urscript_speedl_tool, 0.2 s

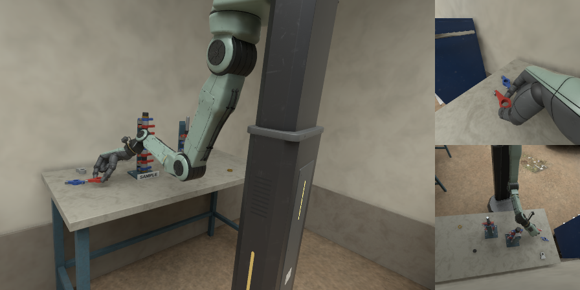R -487 417 1028, -26 82 -51, -89 0 45, 14, tips 20 32 148, 21 77 150, 8 53 77, -13 50 68. Base. Camera 1205, 2 21 98, 100 -9 0

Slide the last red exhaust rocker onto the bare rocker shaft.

speedl(in_tool([0.000, 0.000, 0.000, 0.00, 0.00, 0.00]), a=5)
rq_move(255)
set_thumb([0.005, 0.019, -0.005])
set_index([0.005, -0.018, -0.006])
set_middle([0.000, 0.006, -0.006])
set_ring([0.000, 0.005, -0.002])
set_base([0.000, 0.000, 0.00])
